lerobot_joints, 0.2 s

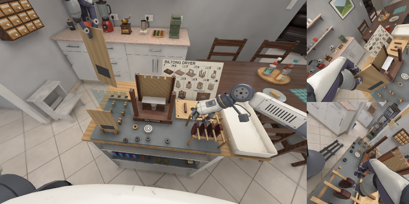R joints 59 60 -69 107 102 -64 -52, 458 -195 184, 0 0 -100, 0 100 0, 22, tips 15 28 124, 24 65 125, 6 65 125, -10 40 66, -22 39 60. L joints 131 59 -98 98 105 -78 16, 532 264 546, 0 0 -100, -90 43 0, 0, tips 15 -40 124, 24 -53 125, 6 -53 126, -9 -35 63, -21 -40 52. Torso joints 864. Base. Head 6 50. Camera 127 8 691, 64 7 -76, 11 -99 0
{"right_j1.pos": 59.3, "right_j2.pos": 60.0, "right_j3.pos": -69.4, "right_j4.pos": 107.4, "right_j5.pos": 102.3, "right_j6.pos": -63.5, "right_j7.pos": -52.2, "right_grip.pos": 22, "right_thumb_x.pos": 15.1, "right_thumb_y.pos": 28.4, "right_thumb_z.pos": 124.4, "right_index_x.pos": 23.7, "right_index_y.pos": 65.1, "right_index_z.pos": 125.5, "right_middle_x.pos": 6.5, "right_middle_y.pos": 64.7, "right_middle_z.pos": 125.2, "right_ring_x.pos": -9.7, "right_ring_y.pos": 40.3, "right_ring_z.pos": 66.0, "right_little_x.pos": -21.5, "right_little_y.pos": 39.1, "right_little_z.pos": 59.8, "left_j1.pos": 130.6, "left_j2.pos": 58.9, "left_j3.pos": -98.3, "left_j4.pos": 97.6, "left_j5.pos": 105.0, "left_j6.pos": -77.5, "left_j7.pos": 16.0, "left_grip.pos": 0, "left_thumb_x.pos": 15.1, "left_thumb_y.pos": -39.5, "left_thumb_z.pos": 124.1, "left_index_x.pos": 24.4, "left_index_y.pos": -52.9, "left_index_z.pos": 125.5, "left_middle_x.pos": 6.1, "left_middle_y.pos": -53.1, "left_middle_z.pos": 125.9, "left_ring_x.pos": -9.5, "left_ring_y.pos": -35.5, "left_ring_z.pos": 63.4, "left_little_x.pos": -21.3, "left_little_y.pos": -40.4, "left_little_z.pos": 52.2, "t1.pos": 863.8, "forward.pos": 0.0, "left.pos": 0.0, "turn_left.pos": 0.0, "pan.pos": 6.1, "tilt.pos": 49.7}

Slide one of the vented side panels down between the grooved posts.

{"right_j1.pos": 59.3, "right_j2.pos": 60.1, "right_j3.pos": -69.4, "right_j4.pos": 107.3, "right_j5.pos": 102.4, "right_j6.pos": -63.6, "right_j7.pos": -52.3, "right_grip.pos": 22, "right_thumb_x.pos": 15.2, "right_thumb_y.pos": 29.3, "right_thumb_z.pos": 123.9, "right_index_x.pos": 23.7, "right_index_y.pos": 64.5, "right_index_z.pos": 125.5, "right_middle_x.pos": 6.5, "right_middle_y.pos": 64.8, "right_middle_z.pos": 125.2, "right_ring_x.pos": -9.7, "right_ring_y.pos": 40.3, "right_ring_z.pos": 66.1, "right_little_x.pos": -21.2, "right_little_y.pos": 39.1, "right_little_z.pos": 59.1, "left_j1.pos": 126.6, "left_j2.pos": 55.2, "left_j3.pos": -96.3, "left_j4.pos": 91.0, "left_j5.pos": 112.5, "left_j6.pos": -75.8, "left_j7.pos": 0.5, "left_grip.pos": 0, "left_thumb_x.pos": 17.2, "left_thumb_y.pos": -60.2, "left_thumb_z.pos": 115.3, "left_index_x.pos": 21.5, "left_index_y.pos": -42.5, "left_index_z.pos": 121.2, "left_middle_x.pos": 5.3, "left_middle_y.pos": -42.3, "left_middle_z.pos": 120.4, "left_ring_x.pos": -9.6, "left_ring_y.pos": -36.2, "left_ring_z.pos": 62.9, "left_little_x.pos": -21.1, "left_little_y.pos": -40.4, "left_little_z.pos": 52.1, "t1.pos": 863.6, "forward.pos": 0.0, "left.pos": 0.0, "turn_left.pos": 0.0, "pan.pos": 6.2, "tilt.pos": 49.6}
